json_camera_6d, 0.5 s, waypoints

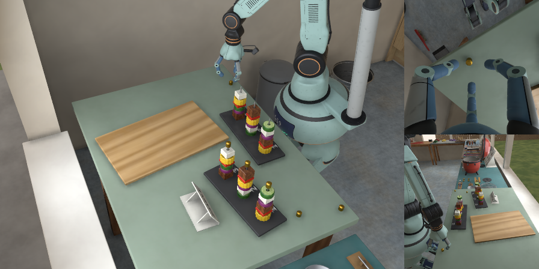R 117 -247 1723, -1 73 68, -57 56 -60, 56, tips 0 -36 146, 31 18 147, -31 18 147. Base. Camera 1054, 2 -73 -69
{"arm": {"position": [0.117, -0.247, 1.723], "rotation": [0.821, 0.396, -0.412, -0.571, 0.556, -0.604], "gripper": 0.056, "thumb": [0.000, -0.036, 0.146], "index": [0.031, 0.018, 0.147], "middle": [-0.031, 0.018, 0.147]}, "base": [0.000, 0.000, 0.000]}

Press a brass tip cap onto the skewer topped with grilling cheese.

{"arm": {"position": [0.119, -0.242, 1.734], "rotation": [0.821, 0.400, -0.408, -0.571, 0.560, -0.600], "gripper": 0.035, "thumb": [0.000, -0.024, 0.146], "index": [0.021, 0.012, 0.147], "middle": [-0.021, 0.012, 0.147]}, "base": [0.000, 0.000, 0.000]}
